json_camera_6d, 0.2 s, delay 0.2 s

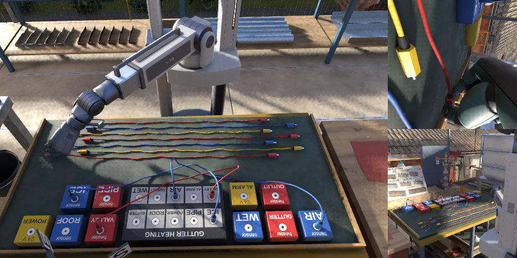R -498 86 967, -79 39 47, 3 79 -62, 0, tips 14 40 121, 16 63 122, 7 33 71, -8 28 63, -17 31 55. Base. Camera 849, 0 -64 -77
{"arm": {"position": [-0.498, 0.086, 0.967], "rotation": [0.608, 0.478, 0.634, 0.027, 0.786, -0.618], "gripper": 0.000, "thumb": [0.014, 0.040, 0.121], "index": [0.016, 0.063, 0.122], "middle": [0.007, 0.033, 0.071], "ring": [-0.008, 0.028, 0.063], "little": [-0.017, 0.031, 0.055]}, "base": [0.000, 0.000, 0.000]}

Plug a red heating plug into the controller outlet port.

{"arm": {"position": [-0.496, 0.083, 0.962], "rotation": [0.611, 0.477, 0.632, 0.026, 0.786, -0.618], "gripper": 0.000, "thumb": [0.015, 0.052, 0.116], "index": [0.018, 0.049, 0.118], "middle": [0.007, 0.033, 0.071], "ring": [-0.008, 0.028, 0.063], "little": [-0.016, 0.031, 0.056]}, "base": [0.000, 0.000, 0.000]}
